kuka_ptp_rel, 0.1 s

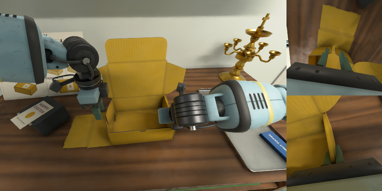R joints 118 42 -95 127 -130 85 -89, 514 -156 36, 56 -3 -83, -5 -100 0, 9. L joints 150 20 -120 93 -63 72 -31, 528 97 97, 0 1 -100, 100 -4 0, 34. Torso joints 340. Base. Head -8 41. Camera 218 -13 429, 74 -11 -66, -14 -99 0

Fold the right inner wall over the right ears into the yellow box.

R: PTP_REL {A1 0.03, A2 0.10, A3 0.04, A4 0.08, A5 0.05, A6 -0.01, A7 -0.03}
R: GRIP(7.0)
L: PTP_REL {A1 -1.01, A2 -0.23, A3 -0.47, A4 0.28, A5 -1.07, A6 -1.15, A7 0.60}
